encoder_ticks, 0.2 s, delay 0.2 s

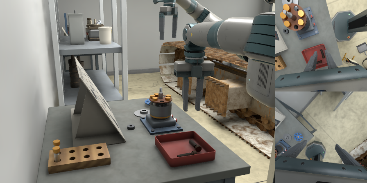R joints 144 69 -110 106 -62 114 -100, 442 -458 333, 0 0 -100, -64 -77 0, 128. L joints 111 43 -98 127 106 -86 -5, 462 178 139, 0 0 -100, -100 -3 0, 34. Torso joints 641. Base. Camera 703 1032 470, -5 -95 -30, -100 6 -1
3692,2828,796,3250,1337,3347,906,128,3314,2538,934,3498,3256,1067,1988,34,641,0,0,2048

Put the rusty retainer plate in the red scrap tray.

3692,2829,796,3251,1338,3346,907,128,3317,2361,962,3327,3294,1055,1885,110,641,0,0,2048
